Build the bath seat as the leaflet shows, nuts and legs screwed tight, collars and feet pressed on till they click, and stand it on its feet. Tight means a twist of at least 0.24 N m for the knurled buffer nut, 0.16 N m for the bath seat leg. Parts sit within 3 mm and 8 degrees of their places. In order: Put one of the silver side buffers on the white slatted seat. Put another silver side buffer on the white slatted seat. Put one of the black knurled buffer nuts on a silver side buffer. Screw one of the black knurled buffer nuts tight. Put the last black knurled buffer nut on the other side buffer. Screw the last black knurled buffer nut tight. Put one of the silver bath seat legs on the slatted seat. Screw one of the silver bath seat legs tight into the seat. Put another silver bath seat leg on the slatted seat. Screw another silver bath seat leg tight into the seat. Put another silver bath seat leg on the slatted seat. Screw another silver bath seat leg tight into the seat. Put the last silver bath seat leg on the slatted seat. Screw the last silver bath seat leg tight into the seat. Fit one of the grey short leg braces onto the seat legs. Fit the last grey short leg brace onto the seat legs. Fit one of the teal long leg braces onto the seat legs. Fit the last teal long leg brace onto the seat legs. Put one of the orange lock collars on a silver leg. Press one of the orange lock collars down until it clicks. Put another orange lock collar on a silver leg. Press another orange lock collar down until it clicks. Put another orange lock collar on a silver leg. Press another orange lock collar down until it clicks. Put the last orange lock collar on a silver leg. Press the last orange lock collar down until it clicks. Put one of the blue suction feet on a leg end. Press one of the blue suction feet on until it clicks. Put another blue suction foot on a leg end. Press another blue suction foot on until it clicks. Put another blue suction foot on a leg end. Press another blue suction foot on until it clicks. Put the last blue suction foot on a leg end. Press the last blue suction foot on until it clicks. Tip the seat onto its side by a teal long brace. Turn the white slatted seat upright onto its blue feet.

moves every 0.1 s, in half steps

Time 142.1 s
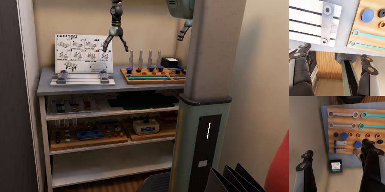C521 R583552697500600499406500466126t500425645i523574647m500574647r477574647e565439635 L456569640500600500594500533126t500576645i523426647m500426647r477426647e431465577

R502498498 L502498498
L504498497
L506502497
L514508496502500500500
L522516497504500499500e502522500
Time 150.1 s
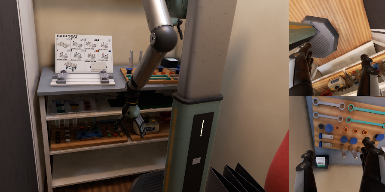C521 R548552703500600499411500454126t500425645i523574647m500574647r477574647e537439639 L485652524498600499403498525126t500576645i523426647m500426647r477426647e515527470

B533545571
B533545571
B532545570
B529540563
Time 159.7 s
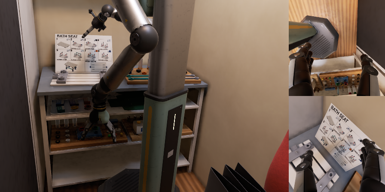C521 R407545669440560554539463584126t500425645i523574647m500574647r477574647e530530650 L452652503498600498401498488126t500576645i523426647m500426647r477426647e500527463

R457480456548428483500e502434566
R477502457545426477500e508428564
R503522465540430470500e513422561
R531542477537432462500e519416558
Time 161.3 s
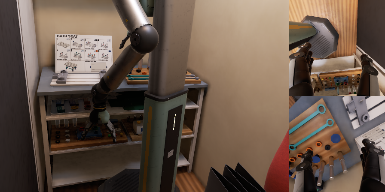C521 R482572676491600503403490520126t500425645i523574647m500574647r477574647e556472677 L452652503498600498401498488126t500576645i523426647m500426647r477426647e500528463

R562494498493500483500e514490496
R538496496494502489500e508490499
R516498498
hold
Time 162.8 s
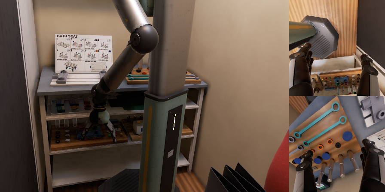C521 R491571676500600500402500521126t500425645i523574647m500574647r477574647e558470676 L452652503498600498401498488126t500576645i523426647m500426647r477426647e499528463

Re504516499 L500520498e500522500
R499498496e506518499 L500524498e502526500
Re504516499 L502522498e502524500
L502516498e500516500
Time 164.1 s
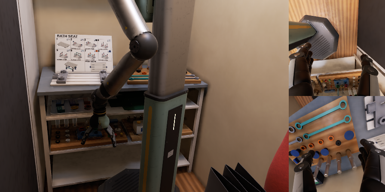C521 R496568679500600500400500498118t500431645i523567647m500567647r477567647e565473674 L452658503498600498401498488126t500576645i523426647m500426647r477426647e500534463

R572512531500418498500t500509500i500489500m500489500r500489500
R576520533500412498500t500508500i500489500m500489500r500489500
R580526536500408500500t500506500i500489500m500489500r500489500
R578528534500408500500t500506500i500489500m500489500r500489500
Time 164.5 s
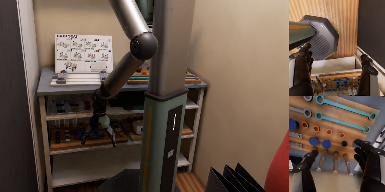C521 R513572687500600500421500438096t500440646i523554647m500554647r477554647e578473668 L453658503498600498401498488126t500576645i523426647m500426647r477426647e500534463

R580530534500408498500t500506500i500489500m500489500r500489500
R578530534500408498500t500507499i500489500m500489500r500489500
R578530534500408500500t500509499i500489500m500489500r500489500
R578530536500408500500t500510500i500488500m500488500r500489500
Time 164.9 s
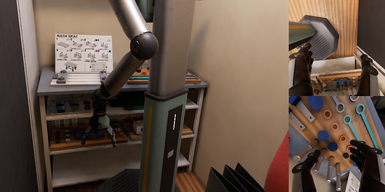C521 R530579695500600500479500402076t500447645i523541647m500541647r477541647e586474663 L452658503498600498401498488126t500576645i523426647m500426647r477426647e500534463

R578530534500408500500t500510500i500488500m500488500r500488500
R576530533500408500500t500510500i500488500m500488500r500488500
R576530535502410500500t500510500i500488500m500488500r500488500
R578530536502408500500t500510500i500494500m500494500r500494500
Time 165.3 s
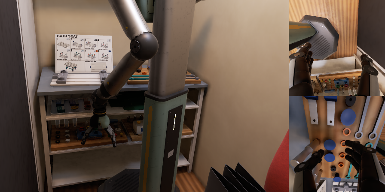C521 R547587703500600500546500411053t500458645i523528647m500528647r477528647e590473660 L453658503498600498401498488126t500576645i523426647m500426647r477426647e500534463

R578532536500408500500t500510500i500495500m500495500r500495500
R578530534500408500500t500511500
R576530535500408500500t500512500
R576530535502410498500t500504499i500497499m500497499r500497499
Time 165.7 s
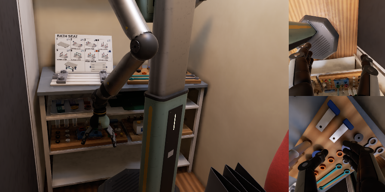C521 R564594712500600500592500461037t500469646i523523647m500523647r477524647e590474660 L453658503498600498401498488126t500576645i523426647m500426647r477426647e499534463

R570528532502416498500t500511497i500493498m500493498r500493498
R565524528500424500500t500503500i500500499m500500499r500500499
R548516521500442500500t500504499i500499500m500499500r500499500
R533510515502460500500t500500501i500504501m500504501r500503501
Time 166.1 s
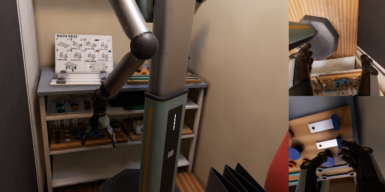C521 R578600719500600500599500516028t500475644i523521646m500521646r477521646e586477663 L453658503498600498401498488126t500576645i523426647m500426647r477426647e499534463

R513504506502480500500
R504498499
Ri500501500m500501500r500501500
R500498498500500500500
hold
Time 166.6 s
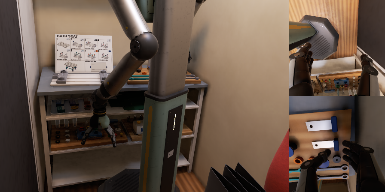C521 R580601720500600500597500525030t500475645i523523647m500523647r477523647e586478663 L453658503498600498401498488126t500576645i523426647m500426647r477426647e499534463

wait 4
R498496498
hold
hold
hold
R499516494
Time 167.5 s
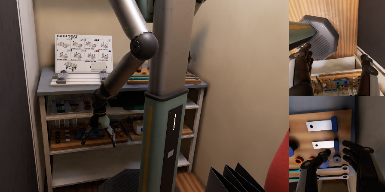C521 R580601720500600500597500525030t500475645i523523647m500523647r477523647e586478663 L453658503498600498401498488126t500576645i523426647m500426647r477426647e499534463

R501532492
R499538494
R499536496500500498500
R499532496
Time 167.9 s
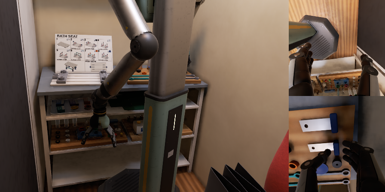C521 R580609719500600500597500525030t500475645i523523647m500523647r477523647e582482665 L453658503498600498401498488126t500576645i523426647m500426647r477426647e499534463

R500522498
R500510498
hold
hold
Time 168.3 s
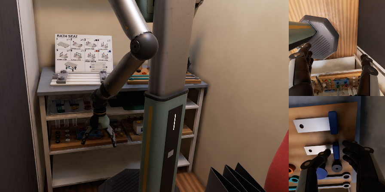C521 R580612719501600500597500525030t500475645i523523647m500523647r477523647e580484666 L453658503498600498401498488126t500576645i523426647m500426647r477426647e499534463

R498498498
Rt500502500i500498500m500498500r500498500
Rt500505500i500495500m500495500r500495500
Rt500509500i500492500m500492500r500492500
Ri500495500m500495500r500495500
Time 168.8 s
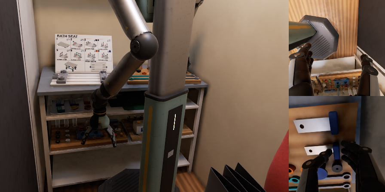C521 R580612719501600500597500524020t500480645i523518647m500518647r477518647e580484666 L453658503498600498401498488126t500576645i523426647m500426647r477426647e499534463

Rt500505500i500495500m500495500r500495500
Rt500505500i500495500m500495500r500495500
Rt500505498i500498499m500498499r500498499
Rt500513494i500494497m500494497r500494497
R500496498t500520490i500491496m500491496r500491496
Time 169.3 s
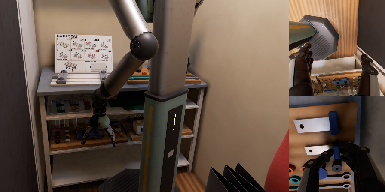C521 R580612719501600500597500524013t500484645i523515646m500515646r477515646e580484666 L453658503498600498401498488126t500576645i523426647m500426647r477426647e499534463

R500484498t500520490i500490496m500490496r500490496
R500472498t500521490i500489496m500489496r500489496
R500468498t500520490
R499472496
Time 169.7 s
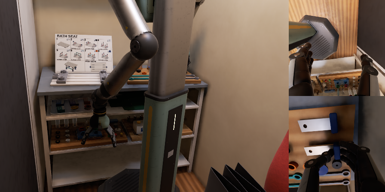C521 R580608719501600500597499525011t500485644i523515646m500515646r477514646e582481665 L453658503498600498401498488126t500576645i523426647m500426647r477426647e499534463

R500482498r500488496
hold
hold
hold
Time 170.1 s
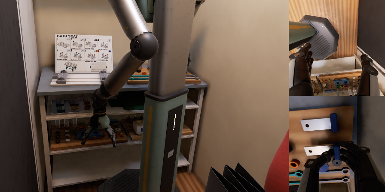C521 R580606719501600500597499524011t500485644i523515646m500515646r477514646e583480664 L453658503498600498401498488126t500576645i523426647m500426647r477426647e499534463

hold
R489478492500500502500
R471460482
R444456468
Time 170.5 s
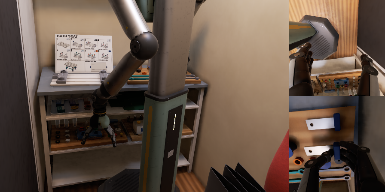C521 R577602718500600500597500525011t500485644i523515646m500515646r477514646e586478663 L453658503498600498401498488126t500576645i523426647m500426647r477426647e499534463

R418464454
R398474445
R385482439
R383488437498502500500
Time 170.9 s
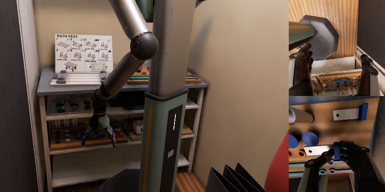C521 R556596706500600500597500525011t500485644i523515646m500515646r477514646e589474660 L453658503498600498401498488126t500576645i523426647m500426647r477426647e499534463

R383492439
R386494441
R385494439
R383492437500500502500
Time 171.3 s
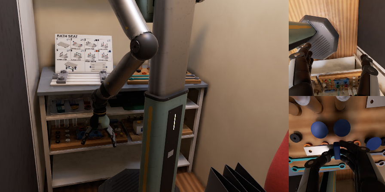C521 R531595693500600500597500524011t500485644i523515646m500515646r477514646e583477665 L453658503498600498401498488126t500576645i523426647m500426647r477426647e499534463

R385492439e442516533
R385492439e429514537
R381492437e419520537
R385494437
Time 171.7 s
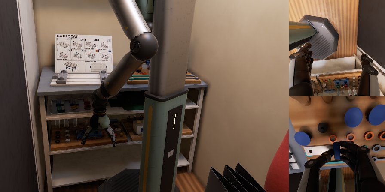C521 R506593679499600500597501524011t500485644i523515646m500515646r477514646e568482672 L452658503498600498401498488126t500576645i523426647m500426647r477426647e500534463

R385494437
R383492437500502500500
R387492438
R383494435
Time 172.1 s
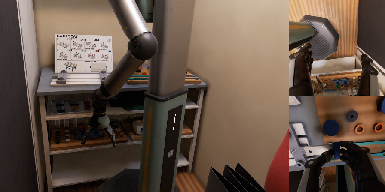C521 R481592665500600500597500523011t500485644i523515646m500515646r477514646e545488677 L452658503498600498401498488126t500576645i523426647m500426647r477426647e500534463

R387500438
R394508443
R411516449e401520485
R440524465
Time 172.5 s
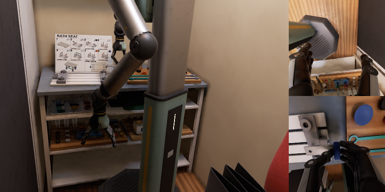C521 R458595653500600500597500523011t500485644i523515646m500515646r477514646e521493675 L452658503498600498401498488126t500576645i523426647m500426647r477426647e500534463

R467526481
R489516492
hold
R502498498
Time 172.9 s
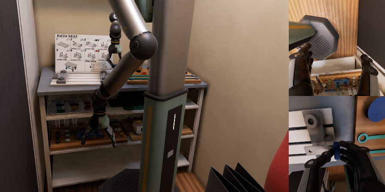C521 R453598650500600500597500523011t500485644i523515646m500515646r477514646e516496674 L452658503498600498401498488126t500576645i523426647m500426647r477426647e500534463

hold
hold
hold
R502498500
